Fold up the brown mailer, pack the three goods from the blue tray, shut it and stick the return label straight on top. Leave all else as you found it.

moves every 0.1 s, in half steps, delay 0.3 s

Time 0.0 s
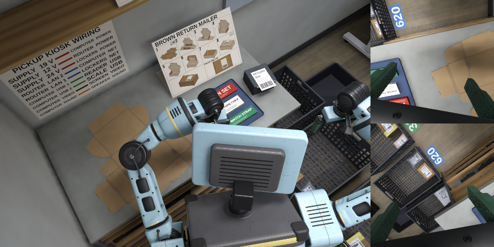C562 R617767387501600499401501485110e656733324 L506776390499600499401499485110e442742354

hold
R500496500 L500496500
R500488500e499488498 L500488500e502504507
R501478498e499476496 L501478498e504502509
R501468498e498464493 L501470498e504492507
R501460498e495458494 L500460500e505482506
R498452499e495454494 L500450500502500501500e508476502
R498448499502500501500e493452496 L500446500e510472501
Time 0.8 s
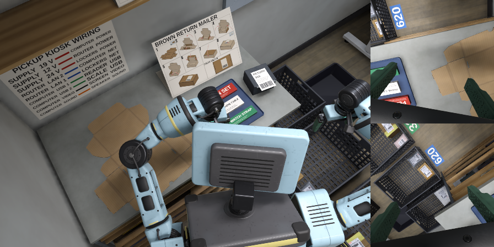C562 R617761387501600500401501485110e656729323 L506770390499600500401499485110e443742355

R500454500e495454494 L500454500e508470500
R502458501e497456497 L500460500e504468499
R500456500e495454496 L500458500e505466497
R500458500e495456496 L500458500e505466497
R500462500e497458497 L500460500e505468497
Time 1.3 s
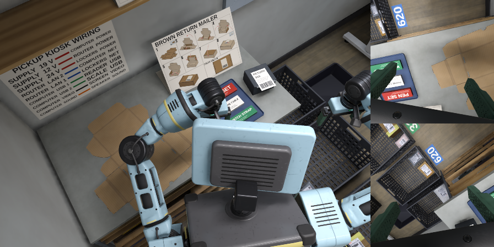C562 R617748387501600500401501485110e654716322 L506757390499600500401499484110e445734356

R500460500e497458497 L500458500e505466497
R500458500e497458497 L500458500e505466497
R500460500e497458497 L501462498e503466497
R500458500e497456495 L501460498e504464495
R500456500e497454495 L500454500e506460495
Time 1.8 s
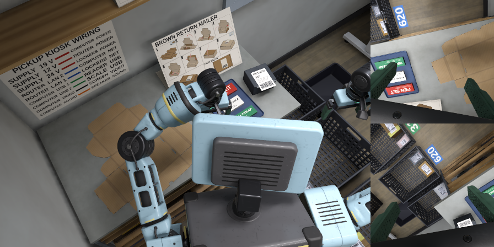C562 R617737386501600500401501485110e653704321 L506746390499600500401499484110e446725355

R501454498e497452495 L500452500e506458493
R501456498e498452493 L500456500e504458493
R500458500502500501500e498452493 L500460500502500501500e502460492
R500458500e498450493 L500458500e505458491
R500456500e495448494 L501454498e507456490
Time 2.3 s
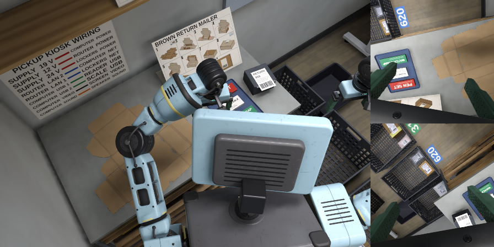C562 R617725386501600501401501485110e652692320 L506733390499600500401499485110e448714353

R500456500e493448494 L500454500e508456488
R500460500e495450496 L500462500e508460488
R500464500e495450496 L499466502e506462485
R499472502498500499500e495450496 L499472502e506464485
R499484504e496460501 L499486502498500499500e506474487
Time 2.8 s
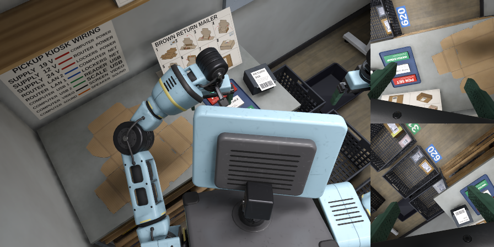C562 R617715386500600501401501485110e651678318 L506723390499600501401499484110e449702350

R498494506498500499500e497478503 L501496504e506490493
R499504504 L500506506498500499500
hold
hold
hold
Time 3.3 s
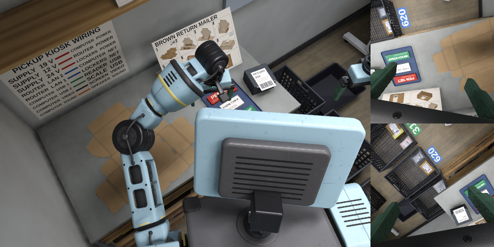C562 R617712387501600499401501485110e650670319 L506721391499600499401499485110e451698348

R501496498
B500499502
L500498500 B501497509
B503494519
B505490530
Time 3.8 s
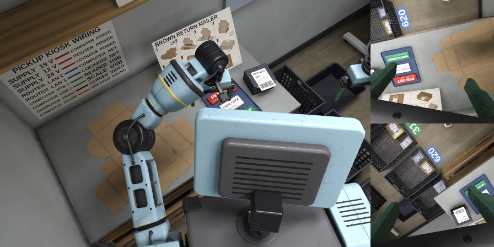C562 R617711387501600499401501485110e650670319 L506720390499600500401499484110e451698348

B507486541
B509482551
B511480559
B512478565
B513476571
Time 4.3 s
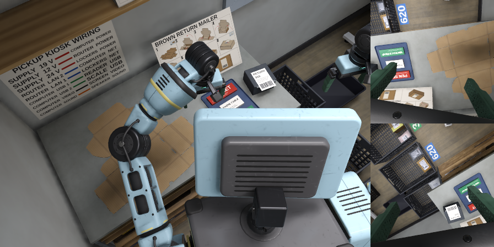C562 R606711403501600500405501470110e649670337 L495720390499600500405499470110e448698341

B514475576
B514474579
B514473580
B514473580
B514474578
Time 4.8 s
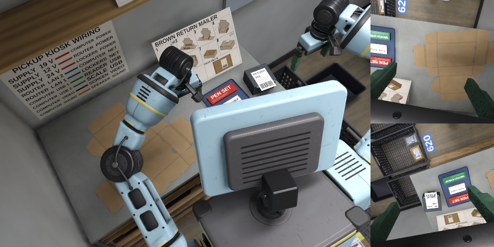C562 R582711426501600500415501448110e639670375 L478720386499600500415499448110e444698326

B514476574
B513477570
B511479564
B510481556
B508484547
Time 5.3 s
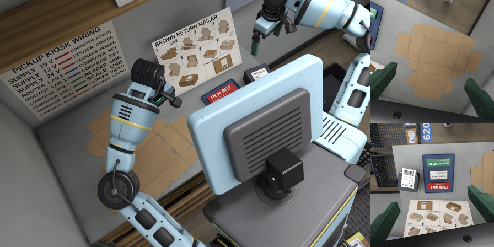C562 R545711445501600500435501424110e617670411 L459720375500600499435499424110e444698308

B506487538
B505491528
B503494517
hold
hold
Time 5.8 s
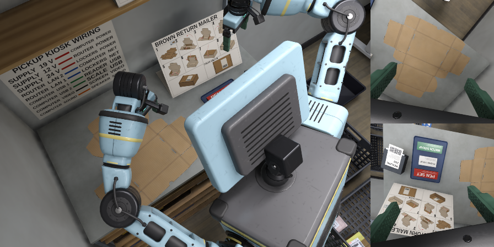C562 R527711450501600500446501416110e600670429 L451720368500600499446499416110e447698299

hold
hold
hold
hold
hold
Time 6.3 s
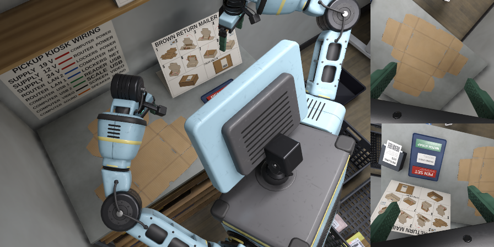C562 R526711449501600500447501415110e599670430 L451720367500600499447499415110e447697298

hold
hold
hold
R503502505499502502500
R504504507499506504500
R507508510498510508500
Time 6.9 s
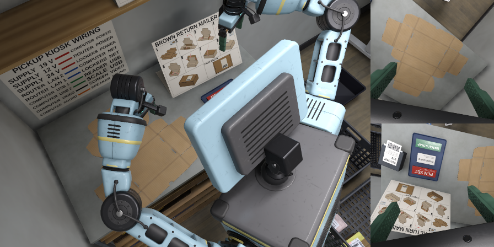C562 R526711450501600500447501415110e599670430 L451720368500600499447499415110e447698298

R510510515497512510500 L500500500
R511512518497514510500
R511514520497516512500
R510516522495518515500
R512520522493520517500
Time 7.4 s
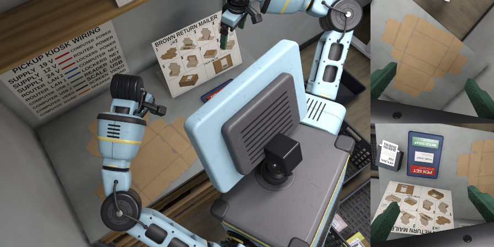C562 R528713453493600499439495421110e604674432 L451720368500600499447499415110e447698298

R510524522492522519500e537552521
R508528523490524520500
R503530524487526521500
R500534521487526521500
R495538515485526523500
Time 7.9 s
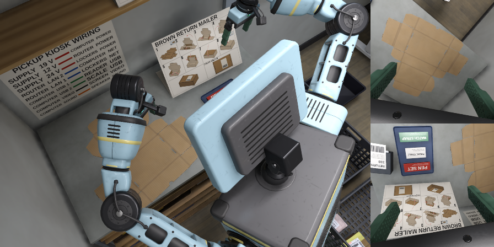C562 R531720460475597494426478436110e614686437 L451720368500600499447499415110e447698298

R490538514483526524500
R483540509480526525500
R474540503478524527500
R464538496475524528500
R455534491473522528500
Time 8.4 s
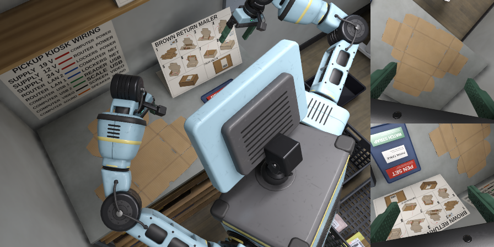C562 R529729463455589489421455458110e621705441 L451720368500600499447499415110e447698298

R447530482471520527500e489594509
R440526476469518528500e481600509
R431522471467516528500e469604507
R426522468462516524500e455600505
R417524463456514521500e441594503
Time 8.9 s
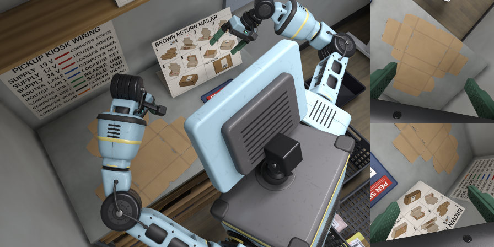C562 R516738459431570480431428489110e620731445 L451720368500600499447499415110e447698298

R409532461452514513500e431586501
R401548461449514504500e421580498
R399566460448512493500
R404576459452510486500
R410582459458510479500e423536492
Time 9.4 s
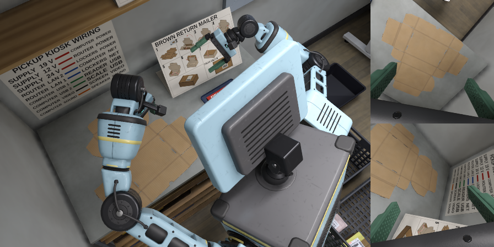C562 R493747449419548467443423530110e603755446 L451720368500600499447499415110e447698298

R415588454464508475500e427524493
R423588448469506472500e429518492
R429588444474506469500e430516490
R433580443477506470500e432508490
R440576441483506472500e434504489
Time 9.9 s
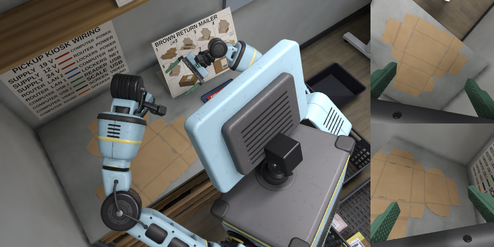C562 R469769436425548455434453559110e581765444 L451720368500600499447499415110e447698298

R447570441488504471500e437502488
R453564440491504472500e437498486
R458560444493504475500e442496485
R463552449496504478500e448492487
R470550454500504479500e451490488
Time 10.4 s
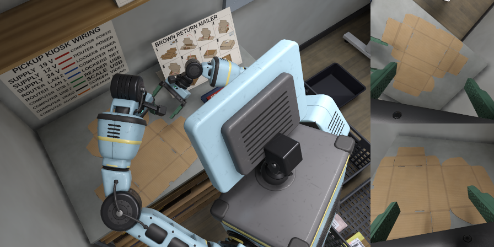C562 R453789420437560450428482567110e563766440 L451720368500600499447499415110e447698298

R474542459502504480500e456490487
R479536467503504482500e460490486
R482534470504502487500e464490487
R484528477503502488500e470490489
R489522482503502488500e475492493
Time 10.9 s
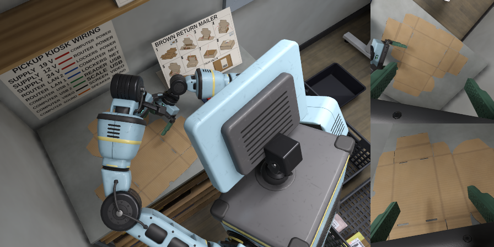C562 R445802408448570451429496570110e550764436 L451720368500600499447499415110e447697298

R490518485503502490500e481494494
R493514490504502495500e487494494
R495506494503502497500
R499504498
hold
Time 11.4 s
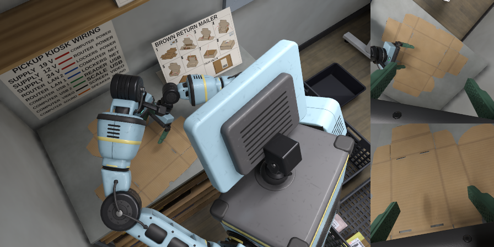C562 R442808403454576455430500571110e544762434 L451720368500600499447499415110e447698298

hold
hold
R500498500
hold
hold
hold
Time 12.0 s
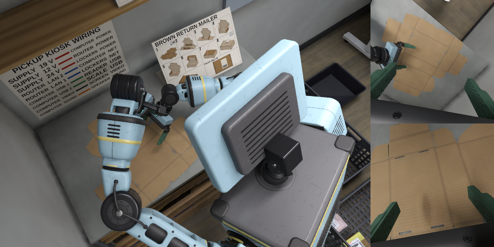C562 R442808403454577455430500572110e543762434 L451720368500600499447499415110e447697298

L503504503501500498500
L508508507504500493500
L514512510507500490500
L517516513510500486500e492512493
L524518517511500482500e491514489
L530518519513498477500e488520490
L537522521514496473500e486528492
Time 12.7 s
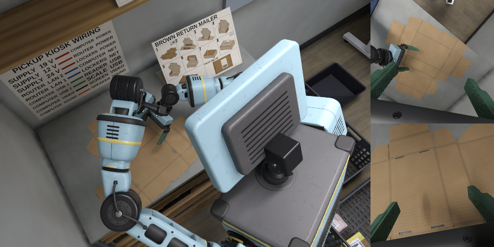C562 R442808403454577455430500572110e543762434 L453722369505600503447505415110e446700298

L543520523517496470500e485530487
L547514524519494464500e486532485
L551510525519492458500e486538485
L553506524518490453500e484542483
L556498523517488449500e483546480
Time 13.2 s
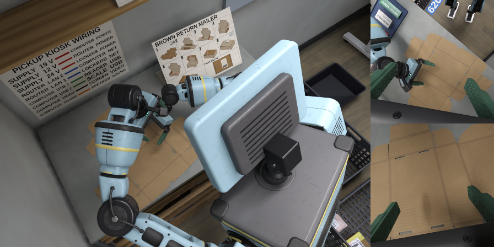C562 R442808403454577455430500572110e543762434 L463727375528594517454529416110e442707295

L556488521516484444500e483548478
L553478520514482439500e485550475
L545468517512480437500e487550473
L535462516510476432500e488556469
L523456513504474428500e491558468
